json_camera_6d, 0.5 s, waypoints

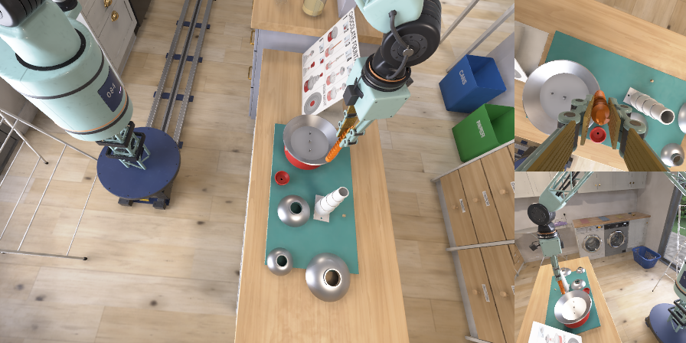R 265 -105 723, 1 40 92, 13 91 -39, 24. Base. Camera 884, 8 -39 -92
{"arm": {"position": [0.265, -0.105, 0.723], "rotation": [0.991, -0.125, 0.046, 0.133, 0.909, -0.395], "gripper": 0.024}, "base": [0.000, 0.000, 0.000]}

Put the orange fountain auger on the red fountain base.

{"arm": {"position": [0.223, -0.186, 0.760], "rotation": [0.991, -0.118, 0.064, 0.134, 0.915, -0.382], "gripper": 0.001}, "base": [0.000, 0.000, 0.000]}
